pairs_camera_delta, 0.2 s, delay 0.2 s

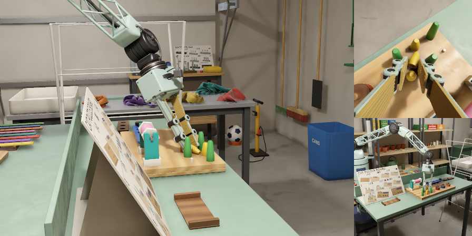R 35 75 1292, 43 89 -10, -56 18 -81, 27. Base. Camera 396, -2 -98 -20

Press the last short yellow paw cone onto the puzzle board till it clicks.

position x=+4 y=+0 z=-3 rotation rx=-5.0 ry=+1.7 rz=-7.8 | base forward=+0 left=+0 turn_left=+0.0
